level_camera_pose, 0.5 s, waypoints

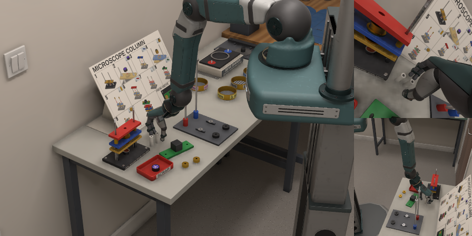R -72 1184 1792, 0 100 0, -65 0 76, 40, tips 15 19 125, 24 73 126, 7 73 126. Base. Camera 1220, 0 53 85, 100 0 0
R482796698500600500435500576040t500500500i500500500m500500500 B500500500

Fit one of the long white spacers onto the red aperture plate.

R482796698500600500435500576024t500508500i500492500m500492500
